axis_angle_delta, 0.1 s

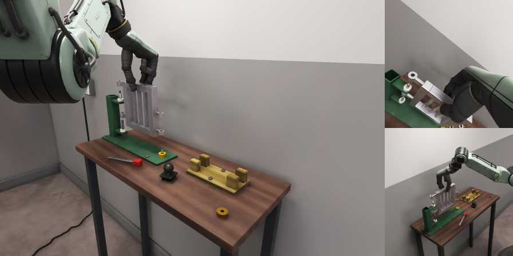R 548 325 940, 0 0 -100, 100 -8 0, 16, tips 21 33 149, 32 68 150, 12 68 150, -14 52 67. Camera 58 -261 1043, 76 57 -31, 61 -79 2

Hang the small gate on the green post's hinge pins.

position: 0.0 -0.1 0.2; rotation: 0.94 -0.05 0.34 0.2; gripper: 0.1; thumb: 0.3 4.0 -1.6; index: -0.4 -1.8 -0.8; middle: -0.6 -1.9 -1.1; ring: 0.0 0.0 0.0
